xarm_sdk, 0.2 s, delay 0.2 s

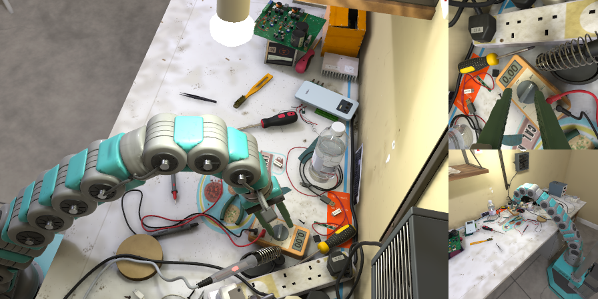R 728 156 816, 44 -3 -90, -83 -41 -39, 33. Camera 667 -314 1690, -9 59 -80, 98 19 4
arm.set_servo_cartesian([728.4, 156.1, 815.7, -156.6, -11.4, -68.8])
arm.set_gripper_position(353)

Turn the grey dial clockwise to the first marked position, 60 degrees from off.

arm.set_servo_cartesian([727.8, 158.6, 810.0, -168.5, -32.7, -49.3])
